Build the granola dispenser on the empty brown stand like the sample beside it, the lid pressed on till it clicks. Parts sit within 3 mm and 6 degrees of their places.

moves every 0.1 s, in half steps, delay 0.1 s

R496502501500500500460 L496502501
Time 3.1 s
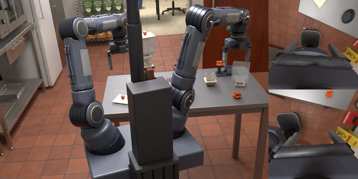C526 R609648602500600500596500527110e550574550 L470645614500600500596500527110e426576550

R498506509500504500460 L502510508501504498500
R502516516500512500460 L512520515504510493500
R508528529500522500460 L526536526507518488500
R513540540500530500460 L536546536512526484500
R517548547500536500471 L544554542514532482500
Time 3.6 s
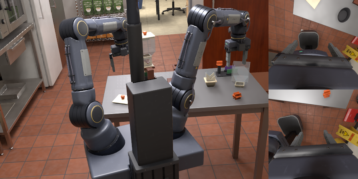C526 R611653607500600500599500512069e554576555 L475651619507600505599492514110e426577553

R518550551500538500500 L547556544516532481500
R517548549500538500500 L546556542518532481500
R517548547499536498500 L544554542520532480500
R517548547499536498500 L544554542520532482500
R515548550500538500500 L544556542521530484500
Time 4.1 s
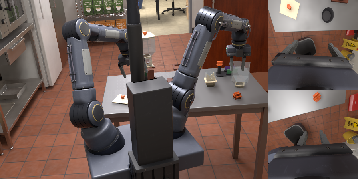C526 R616664619500600500598500482044e562580564 L487664629525596515596477486110e426580560

R517548549500538500500 L544554542523530484500
R517548549502538499500 L544554542525530485500
R517550547502538499500 L544554542525528485500
R517548547500538500500 L544554542526528487500
R517548547499538498500 L544552542528528487500
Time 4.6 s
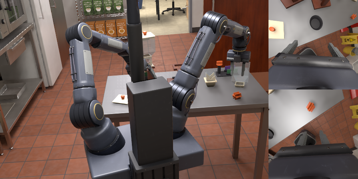C526 R622678632499600500584500446044e571589579 L501679640544586526583472452110e426591576

R517548547499536498500 L544552542528526487500
R517548547500538500500 L544554542530526488500
R517548547502536499500 L542552543530524488500
R517550547502538499500 L544554540530524490500
R516552543500538500500 L541554539530522490500
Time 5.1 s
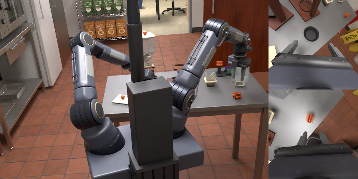C526 R626690643500600500564500423044e576598589 L512691650558574534568479430110e425603588

R511558534500538500500 L543554536532522489500
R507564525499536498500 L540558535535522491500
R502558516501532498500 L532554527531518492500
R500544508502524499500 L523542519523512494500
R498528501500514500500 L513528511515508496500
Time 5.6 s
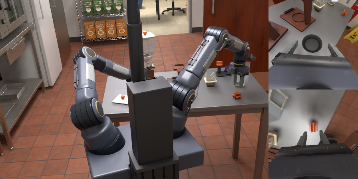C526 R629704650500600500536500407044e579610599 L522705658570558541553497415110e423625601

R496512501500506500500 L503514505
R496502501
hold
hold
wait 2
R494502502 L495506503
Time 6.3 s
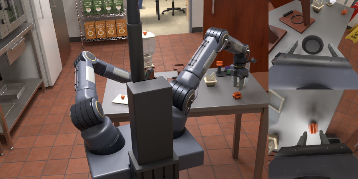C526 R629707650500600500532500405044e579612600 L524707659572556542550500414110e423631603

R492502502
hold
hold
hold
R500518500 L508514508
R500536500 L520526513498500501500
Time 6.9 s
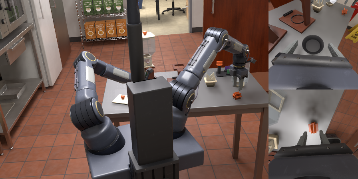C526 R629707650500600500532500405044e579611600 L524707659572556542550500414110e422632603

R500546500 L527540516
R498542501499500498476 L522544515
R498528501 L518548512
R496512501 L513540511500500500488
L506526507
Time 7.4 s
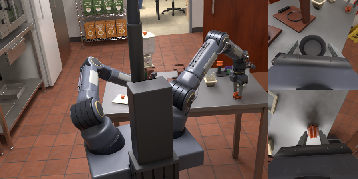C526 R630716650500600500532500405027e581616602 L530717663571556541550500414110e429643606

L501512504
R498502501500500500495 L499506502
hold
L498506501500500500494
R496502501
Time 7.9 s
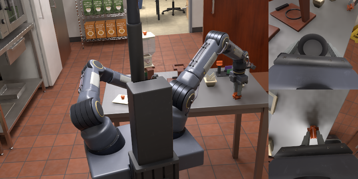C526 R630716650500600500532500405023e581616602 L531719663572556542550500414102e430644606

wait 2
R496482501 L497484503
R496462501 L494462502
R489434499 L480432495500496500500
R477424492 L461426485500494500500
R449432478 L431436473499494498500
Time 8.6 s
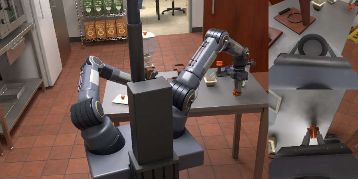C526 R629709650500600500532500405023e579612600 L530712663571556542551500414102e429636605

R421456465 L405464463498494499500
R404472459e469438454 L394482457498492501500
R402476457e470444450 L393488456500492500500
R403478459e470450450 L391488456500492500500
R403476461e471454452 L391488456500494500500
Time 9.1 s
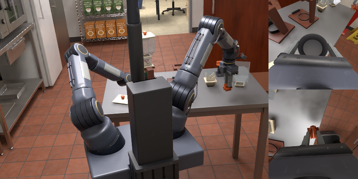C526 R608695640501600500532500405023e567590586 L504700651568556548558500418102e408616593

R414464465e472458447 L393488456498494501500
R428450469e475464444 L391490454498492501500
R456446483 L391490456500492500500
R480452495 L394488457499494498500
R494474502 L394488457499494498500
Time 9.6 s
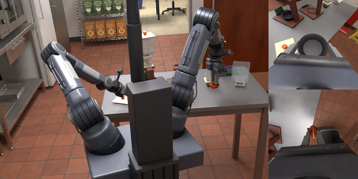C526 R591684632501600500532500405023e560582573 L476696639564556552563500423102e385611577

L391488456500492500500
L393488456500492500500
L393486456500494500500
R496500501 L398472458499494498500
R496500501 L410458466499494498500
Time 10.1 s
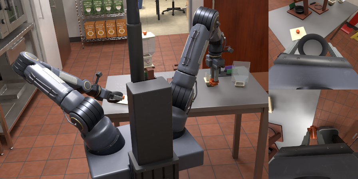C526 R591681632500600500532500405023e560581573 L451692628560557556568500427102e366613555

L438450477499494498500
L468452490
L490472501500498500500
hold
hold
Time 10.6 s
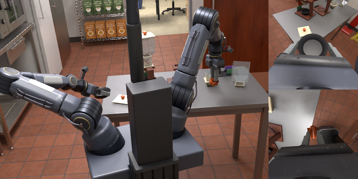C526 R591681632500600500532500405023e560581573 L438681622558556559571500430102e357617533

L496502501
E502500
E514501
E538503
E569505
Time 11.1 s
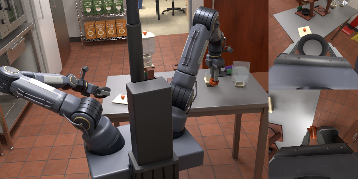C526 R591681632500600500532500405023e560581573 L438681622558556559571500430102e357617533

E601506
E628508
E648509
E659511
E660511
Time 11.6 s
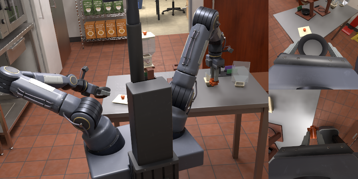C526 R591681632500600500532500405023e560581573 L438681622558556559571500430102e357617533

E654510
E636509
E611507
E580505
E547503
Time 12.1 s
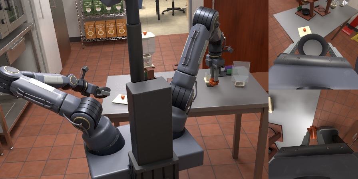C526 R591681632500600500532500405023e560581573 L438681622558556559571500430102e357617533

hold
hold
hold
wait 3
R496500501 L494500502
R496490501e504490501 L494490502e512466504
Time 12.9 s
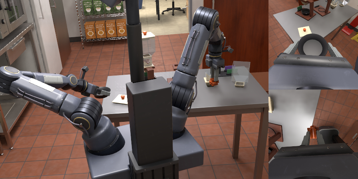C526 R591681632500600500532500405023e560581573 L438681622558556559571500430102e357617533

R496474501e504472501 L496474501e513448506
R497460503e504460501 L496460501e515432505
R497454503e502456499 L496454501e516428503
R496456501e502458499 L494458502e514432504
R496466501e505462502 L494468502e513436508
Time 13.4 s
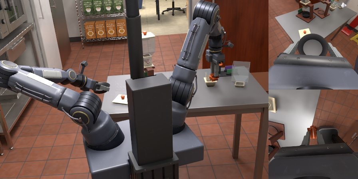C526 R591672632500600500532500405023e560571572 L438671622558556559571500430102e357607533

R496484501e506478504 L496484501e514452510
Le515466507
hold
hold
hold
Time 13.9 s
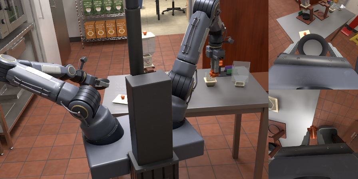C526 R591669632500600500532500405023e560569573 L439668622558556559571500430102e357604533

hold
B501502498
B502506495
B503510490
B505515485
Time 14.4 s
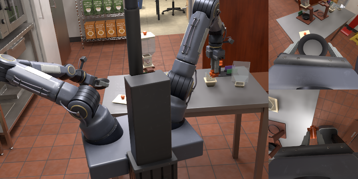C526 R590669631500600500530500405023e559568572 L438668623559556558570500429102e355605535

B507520480
B509526476
B510529472
B512534467
B514538463
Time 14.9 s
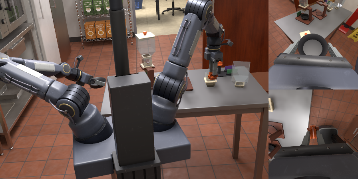C526 R586669621500600500521500402023e549568566 L434668627564556552563500423102e342605548

B516543459
R491500505499500498500 B517546456
B518549452
B519552449
R516502487 B521556444
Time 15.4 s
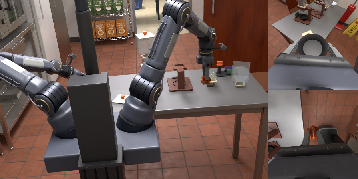C526 R574669607501600500504499400023e529569558 L425668639572556541549500413102e324601575

B522558443
B524562439
B523567439
B524567435
B525566432
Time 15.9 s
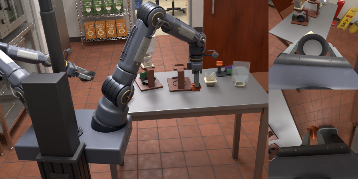C526 R557669593501600499485499401023e508569554 L417668654579556526531499405102e309601607

B526568431
B528569431
B530572430
B529571432
B530573429
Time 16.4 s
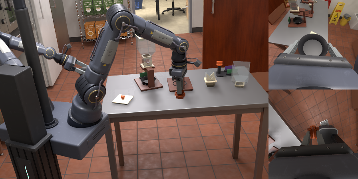C526 R534669577501600499460500408023e476569552 L414668671583556505506500400102e297601653

B529571430
B529571430
B528570431
B527569432
B527569432
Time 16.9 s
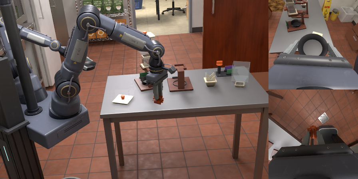C526 R504669569500600499436500423023e438569563 L416668693581556481478500403102e299601714

B525565436
B525564437
B525564438
B523560442
B522558443
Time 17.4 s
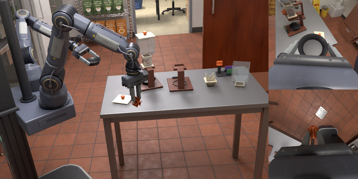C526 R479669569500600499420500440023e413569578 L421668710574556464456500410102e312601757

B520554446
B519550451
L500498496 B518548453
B516543458
B514539462
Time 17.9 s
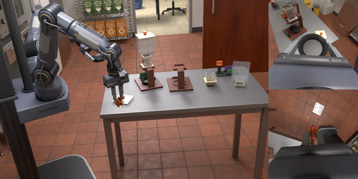C526 R462669573500600499411500454023e399569591 L428668721567556452442500419102e326601783

B513536466
B511531470
B509527473
B507522479
B506518483
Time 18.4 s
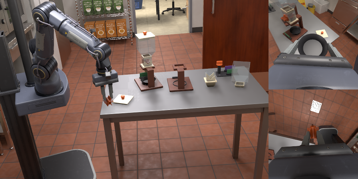C526 R449669577500600499406500465023e388569604 L433668729561556444432500426102e342601805

B505512488
B503508492
hold
hold
hold
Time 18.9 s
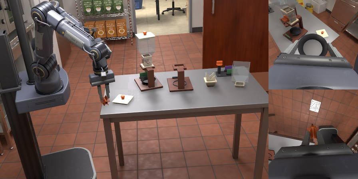C526 R446669578500600499405500467023e386569607 L435668730559556442431500428102e345601808

hold
hold
hold
B500502498
B501507494
B501512489
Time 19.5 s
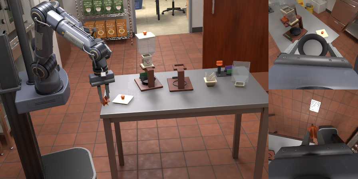C526 R446669578500600499405500468023e385569607 L435668730559556442430500428102e346601809

B502518485
B502522481
B503527476
B503532471
B504537468
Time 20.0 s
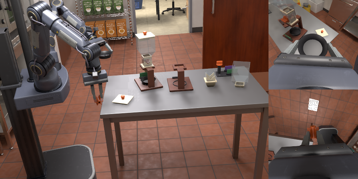C526 R437669581500600499403500474023e380569613 L436668734555556438426500433102e351601817

B504540464
B505545460
B506549456
B507553453
B507555451
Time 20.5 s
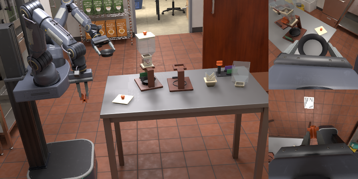C526 R418669591500600500401500489023e367569630 L439668742546556431417500445102e367601836

B507558448
B508562445
B509565442
B509569439
B509569438
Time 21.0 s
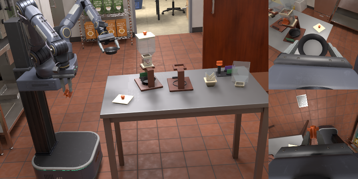C526 R392669611500600499401500511023e350569663 L446668754529556423406500465102e399601863

B510571436
B511573434
B511575433
B511576432
B510577432
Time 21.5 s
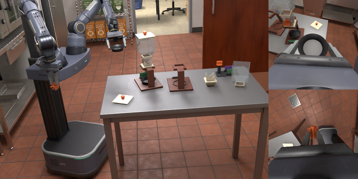C526 R370669638500600500406500535023e341569698 L457668763510556418401500488102e437601881

B511577431
B511576432
B511576432
B510574434
B510574433
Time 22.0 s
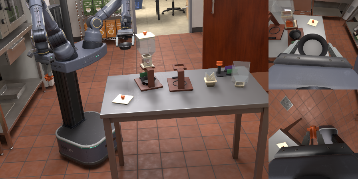C526 R356669668499600500416500555023e341569729 L469668770491556418401500511102e472601888

B510572435
B510570438
B509568439
B509567440
B508564443
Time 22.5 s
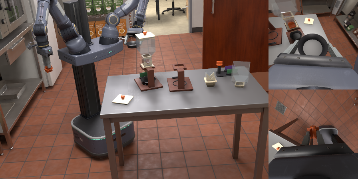C526 R348669704499600500433500574023e351569771 L483668775470556423407500536102e521601887

B508562446
B508558448
B507555451
B506551455
B505547458
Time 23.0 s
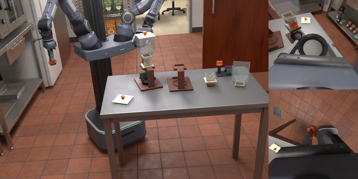C526 R349669732499600500448500586023e364569797 L495668775456556430415500553102e553601879

B505542462
B505538466
B504534470
B503529474
B502525478
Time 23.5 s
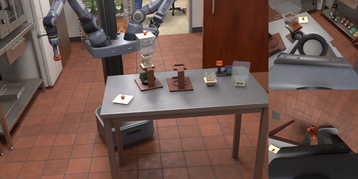C526 R352669748499600500458500591023e373569809 L502668774449556435421500562102e569601872

B502520482
B501514487
B501509491
B500505496
B502504499
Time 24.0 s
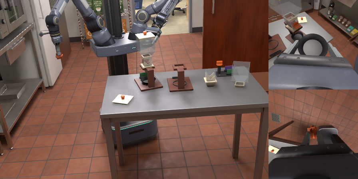C526 R353669755499600500463500593023e379569817 L505668774445556438425500566102e579601867

B507509500
B515517500
B522525500
B528532501
B533539501
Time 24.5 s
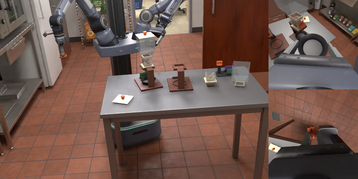C526 R365669750499600500463500593023e391569812 L517668769445556438425500566102e591601862

B538545500
B541548500
B543551500
B544552501
B545553500
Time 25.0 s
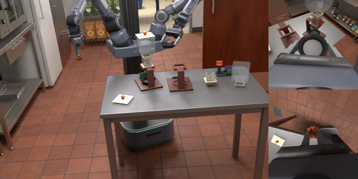C526 R393669739499600500463500593023e416569802 L544668758445556438425500566102e615601853

B543551500
B542550500
B538545501
B534540501
B530535500
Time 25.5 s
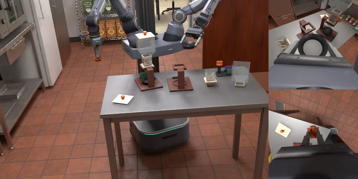C526 R425669727499600500463499593023e448569789 L577668746445556438425499566102e648601840

B523527500
B517520500
B510511500
hold
hold
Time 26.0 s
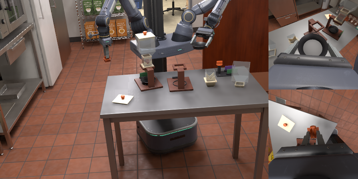C526 R439669721499600500463499593023e464569783 L590668740445556438425499566102e664601834

hold
hold
hold
hold
hold
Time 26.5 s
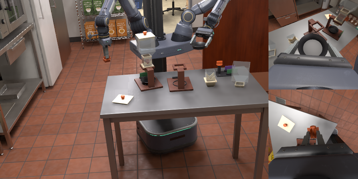C526 R438669721499600500463500593023e464569783 L590668740445556438425500566102e664601834

hold
E488499
E463498
E429496
E396493
E371492
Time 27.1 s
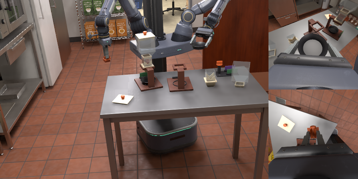C526 R438669721499600500463500593023e464569783 L590668740445556438425500566102e664601834

E356491
E355491
E367491
E390493
E425495
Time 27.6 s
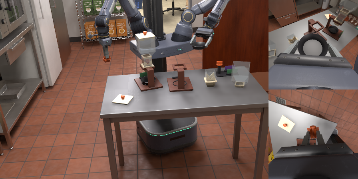C526 R438669721499600500463500593023e464569783 L590668740445556438425500566102e664601834

hold
hold
hold
hold
hold
hold
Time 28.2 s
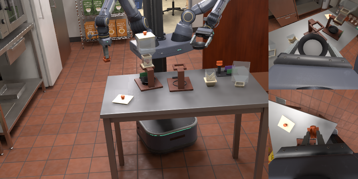C526 R438669721499600500463500593023e464569783 L590668740445556438425500566102e664601834

hold
L485514503500496500500
L470530506500490500500
L462538507500486500500
L462538507500484500500e417430415
L462540507502482498500e429462411
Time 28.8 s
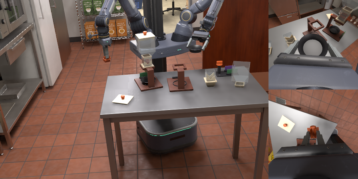C526 R438669721499600500463500593023e464569783 L583675741450556434420499560102e654590824

L456550506502480498500e438492397
L443564509500476500500e430520364
L435576510500472500500e415548339
L433578510500472498500e405576339
L438574492498472498500e405590360
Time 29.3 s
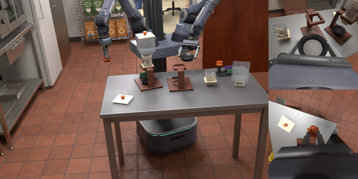C526 R438669721499600500463500593023e464569783 L569691743465557426409499542102e635590792

L453560456498472500500e419582401
L466548432498478502500e439562437
L476534424498488502500e462538466
L480530425e482528478
L481526429500500500500e487524483
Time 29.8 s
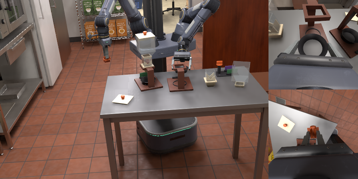C526 R438669721499600500463500593023e464569783 L559705729479556420403500525102e616608768

L482522433
L485518442
L487514449
L489510459
L493504472
